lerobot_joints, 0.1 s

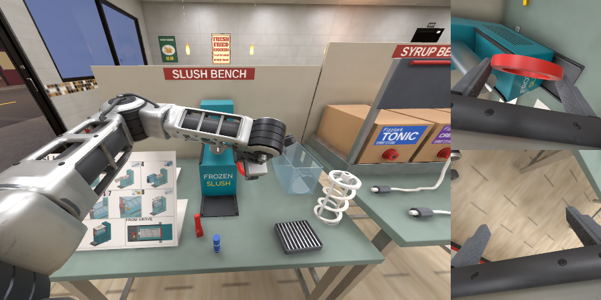R joints 53 118 -36 128 -66 76 -69, 301 -393 286, 33 10 -94, 95 -3 32, 110. L joints 100 33 -96 114 -124 102 19, 501 164 237, 60 36 -71, -59 -40 -70, 92. Torso joints 364. Base. Head 27 30. Camera 121 42 503, 77 40 -49, 46 -89 0
{"right_j1.pos": 53.3, "right_j2.pos": 117.7, "right_j3.pos": -36.1, "right_j4.pos": 128.1, "right_j5.pos": -65.7, "right_j6.pos": 75.5, "right_j7.pos": -69.4, "right_grip.pos": 100, "left_j1.pos": 100.0, "left_j2.pos": 33.4, "left_j3.pos": -95.5, "left_j4.pos": 113.9, "left_j5.pos": -124.4, "left_j6.pos": 101.8, "left_j7.pos": 19.5, "left_grip.pos": 84, "t1.pos": 364.2, "forward.pos": 0.0, "left.pos": 0.0, "turn_left.pos": 0.0, "pan.pos": 27.4, "tilt.pos": 29.6}

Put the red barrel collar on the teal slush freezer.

{"right_j1.pos": 53.4, "right_j2.pos": 117.8, "right_j3.pos": -36.6, "right_j4.pos": 128.3, "right_j5.pos": -66.0, "right_j6.pos": 75.1, "right_j7.pos": -69.5, "right_grip.pos": 100, "left_j1.pos": 101.9, "left_j2.pos": 36.3, "left_j3.pos": -94.3, "left_j4.pos": 117.1, "left_j5.pos": -120.5, "left_j6.pos": 102.9, "left_j7.pos": 33.0, "left_grip.pos": 75, "t1.pos": 366.4, "forward.pos": 0.0, "left.pos": 0.0, "turn_left.pos": 0.0, "pan.pos": 27.4, "tilt.pos": 29.6}
